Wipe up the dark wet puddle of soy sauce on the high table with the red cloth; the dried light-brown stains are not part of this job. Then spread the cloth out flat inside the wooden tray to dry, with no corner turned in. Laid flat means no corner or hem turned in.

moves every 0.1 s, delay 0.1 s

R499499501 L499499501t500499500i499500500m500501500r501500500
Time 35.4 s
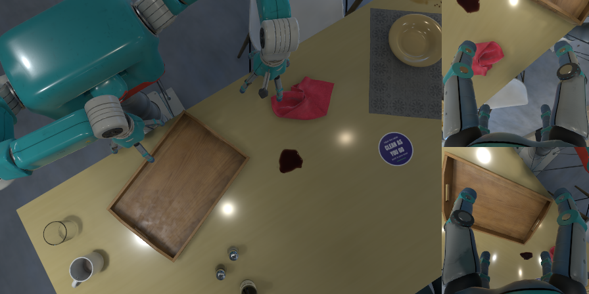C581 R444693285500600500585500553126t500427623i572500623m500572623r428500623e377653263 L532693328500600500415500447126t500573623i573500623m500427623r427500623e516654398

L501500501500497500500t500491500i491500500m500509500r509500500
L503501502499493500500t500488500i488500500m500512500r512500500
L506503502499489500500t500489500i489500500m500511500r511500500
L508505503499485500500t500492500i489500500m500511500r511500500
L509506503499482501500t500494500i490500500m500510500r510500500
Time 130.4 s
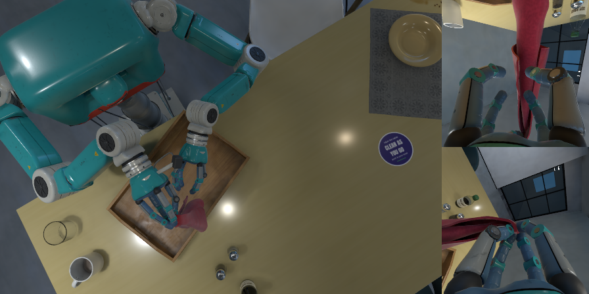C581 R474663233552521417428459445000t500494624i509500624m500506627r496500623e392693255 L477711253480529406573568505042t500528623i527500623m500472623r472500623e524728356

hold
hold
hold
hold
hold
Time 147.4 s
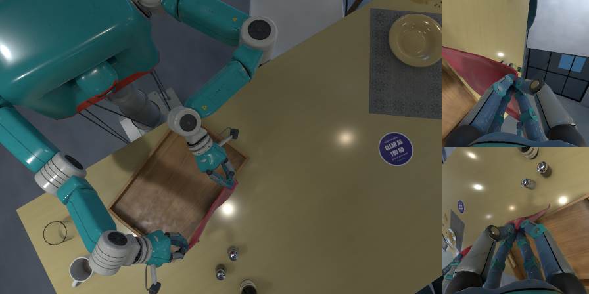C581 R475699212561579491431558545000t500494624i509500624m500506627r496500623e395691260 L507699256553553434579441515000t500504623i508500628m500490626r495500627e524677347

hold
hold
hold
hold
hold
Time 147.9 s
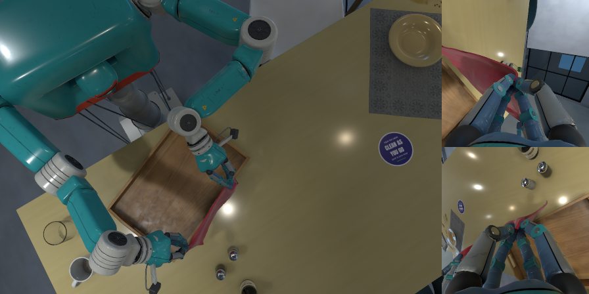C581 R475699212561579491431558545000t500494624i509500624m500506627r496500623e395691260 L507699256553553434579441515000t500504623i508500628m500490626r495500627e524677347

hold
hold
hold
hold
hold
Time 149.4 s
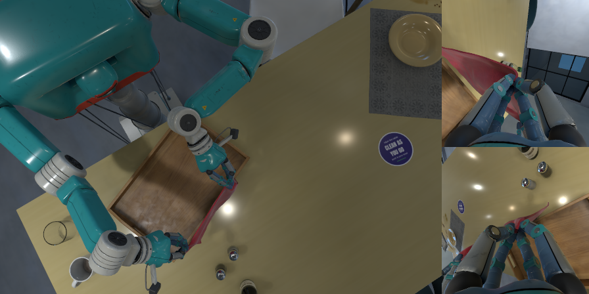C581 R475699212561579491431558545000t500494624i509500624m500506627r496500623e395691260 L507699256553553434579441515000t500504623i508500628m500490626r495500627e524677347

R505509497497497499500 L505512497
R502515499496496498500 L502519499
R496519503497497498500 L496523503
R486518509 L487521510501500500500
R479514515500500501500 L480516516501500501500
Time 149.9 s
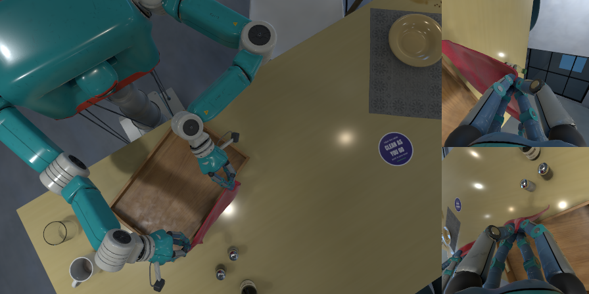C581 R475706212563577490431561539000t500494624i509500624m500506627r496500623e395697260 L508708255553553434579440515000t500504623i508500628m500490626r495500627e524681347

R476514518e496536512 L476515518502500501500
R477514517500500502500e495533513 L477515518502499501500
R478516516499499502500e493530511 L478516517503498503500
R478517515497498503500e489529510 L479517516505497505500
R479518515496496502500 L480518515506496505500
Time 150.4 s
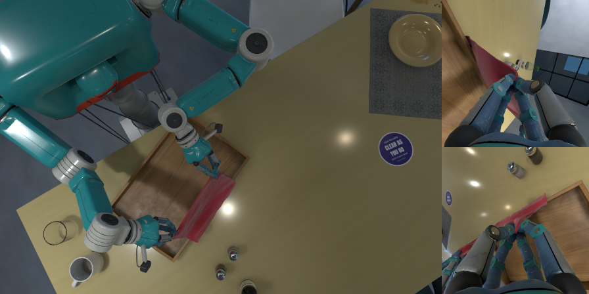C581 R463717221560579489428559536000t500494624i509500624m500506627r496500623e390719267 L494719265552559439581444514000t500504623i508500628m500490626r495500627e522687344

R479519516496496502500 L480519515506496504500i453500456
R479520516496496502500 L479520515505497505500
R479519515496496502500 L480519515505497505500
R479519515496496502500 L480519515505496505500
R479519515496497502500 L480519515506496505500
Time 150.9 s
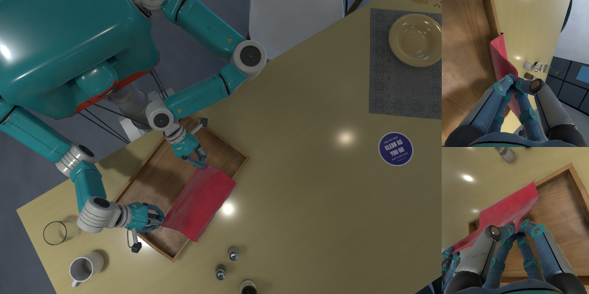C581 R452728230558580488424559526000t500494624i509500624m500506627r496500623e383733274 L484730273550570448585450514000t500504623i508500628m500490626r495500627e518694339

R479519514496497502500 L481519514506497505500e493502491
R480520514496497502500 L481519515505497506500e494491490
R479520515496497502500 L480519515505496506500e494489489
R479519515497497502500 L480519515506496507500e492492489
R479519514497497502500 L481519514506496507500e493497491
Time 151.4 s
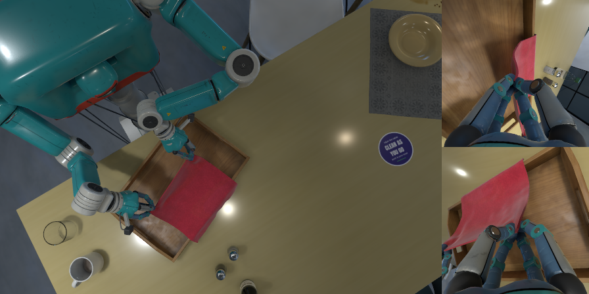C581 R441739238556581485421558518000t500494624i509500624m500506627r496500623e373745283 L473742281545579459589457516000t500504623i508500628m500490626r495500627e514693334

R480519514496497502500 L482519514506496507500e492498491
R480520514496497502500 L482520515506496507500e492505493
R479520514496497501500 L481520515506496507500e492513495
R479520514497497501500 L481521514505496506500
R479521514498497501500 L481521514504497505500
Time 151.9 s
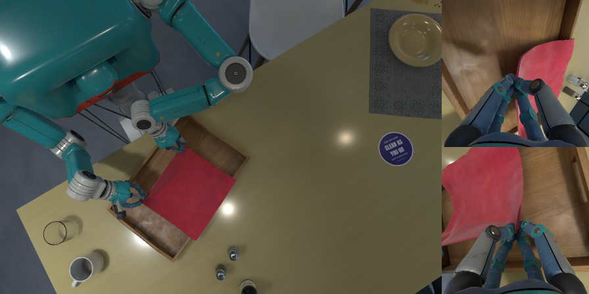C581 R430751246555582483418557509000t500494624i509500624m500506627r496500623e362755292 L463753288538588471592466519000t500504623i508500628m500490626r495500627e509697330

R480521513498497501500e473512515 L482521514504497505500
R481520513497496501500 L483521514504497506500
R483517511498497501500 L485517512504497505500
R488513508499498501500 L489512509503498504500
R493506504 L494506505
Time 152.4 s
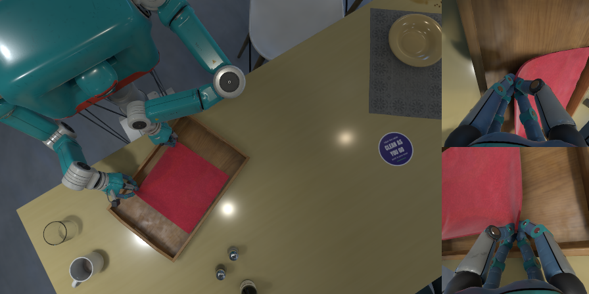C581 R422761252555582483417556503000t500494624i509500624m500506627r496500623e350760300 L454763294532592478594473521000t500504623i508500628m500490626r495500627e505706330

L499502502
hold
R500499499
Rt500529476i460500463m500458460r536500465 Lt500474478i453500456m500540461r546500458
R500498499t500520484i470500475m500469474r526500477 Lt500483486i464500471m500531473r536500472
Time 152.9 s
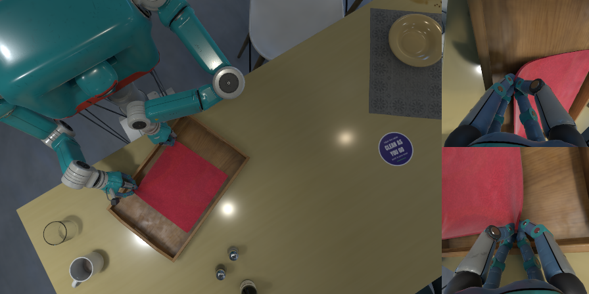C581 R421762252555582484417556502000t500494624i509500624m500506627r496500623e349760301 L454764295531593479594474521000t500504623i508500628m500490626r495500627e505706330

Rt500499495i493500492m500495492r502500494 L501498500t500503496i490500489m500508490r513500488
R501497498t500485500i511500498m500514497r484500500 L501497500t500515500i514500497m500490497r486500497
R501496498t500483500i514500499m500518497r480500501 L501497500t500519502i516500496m500487498r481500496
R501495499t500484501i515500501m500518499r480500503 L501497500t500520504i515500496m500486500r478500496
R501496500t500494500i508500501m500512500r490500502 L500496500t500509502i508500499m500492501r487500499
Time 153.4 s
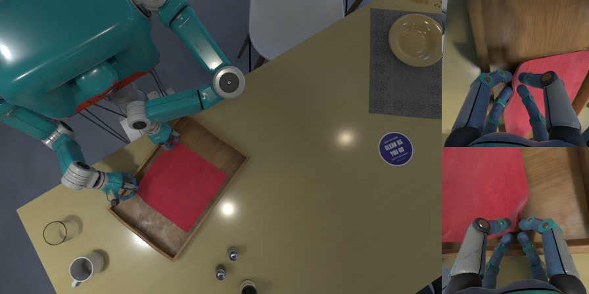C581 R422760252555582483417556502026t500478623i521500622m500517622r479500622e350760299 L455764295531593479594473521029t500522623i521500623m500479622r481500623e506706330

R500497500t500499500i502500501m500510501r498500501 Lt500502500i502500500m500498501r496500500
R500497500t500502500 L499497500t500498500r501500501
R500496500m500507502 L500496500m500501500
R499495501i499500500 L499494501
R496491502m500502501 L498491502e500493497
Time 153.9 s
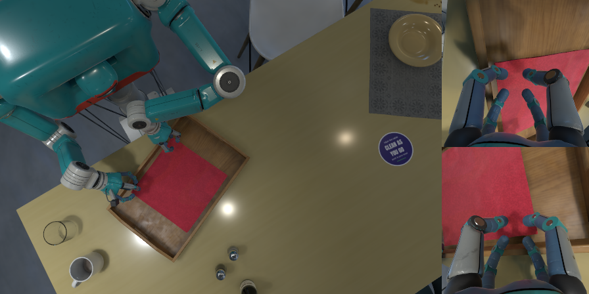C581 R422759252554582483417555503036t500477623i523500623m500527623r477500623e351760299 L455762295531593479594474521033t500523623i523500623m500477623r477500623e506705330

R494487502m500497500 L496487503e499487494
R492483501m500496500 L496482504e499479492
R490480500m500496500 L496479506e499473491
R489479498 L498477507e501470493
R488476494 L501474510e503465496
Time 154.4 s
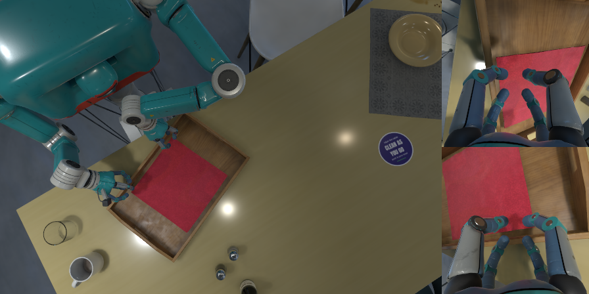C581 R417750251555582483417556502032t500477623i523500623m500523623r477500623e352758295 L453753297531593478594474521032t500523623i523500623m500477623r477500623e506693326

R485468487e494489461 L505465514e507461501
R481459480e473479433 L508457518e510454507
R479455475e464468424 L510452520e511451512
R479456475e469464436 L510454520e511458516
R483463480e478469455 L509462518
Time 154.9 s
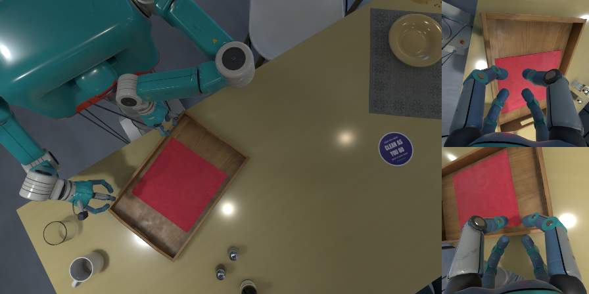C581 R407730241554582483417555502032t500477623i523500623m500523623r477500623e341746265 L457731305531593478594474521032t500523623i523500623m500477623r477500623e511670331

R488472486500499499500e485477472 L508471514
R494485492e492488487 L504483508
hold
R499499500
hold
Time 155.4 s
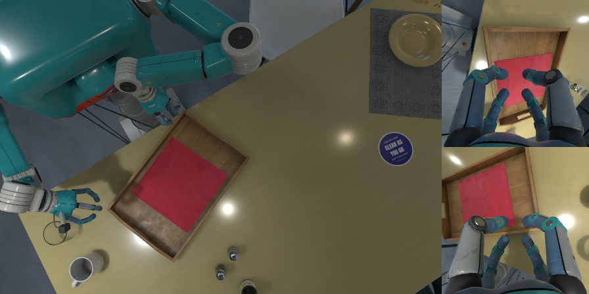C581 R404723237555582484417556502032t500477623i523500623m500523623r477500623e337739257 L459723309530593479594474521032t500523623i523500623m500477623r477500623e513664335

hold
hold
hold
hold
hold
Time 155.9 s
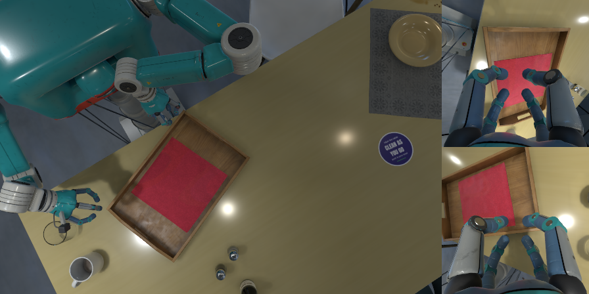C581 R404723237555582484417556502032t500477623i523500623m500523623r477500623e337739258 L459723309531593479594474521032t500523623i523500623m500477623r477500623e513664335

hold
hold
hold
hold
hold
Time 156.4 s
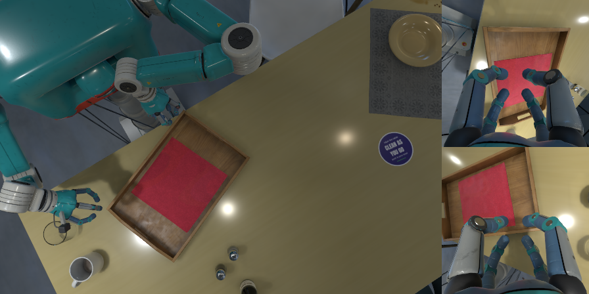C581 R404723237555582484417556502032t500477623i523500623m500523623r477500623e337739258 L459723309531593479594474521032t500523623i523500623m500477623r477500623e513664335

hold
hold
hold
hold
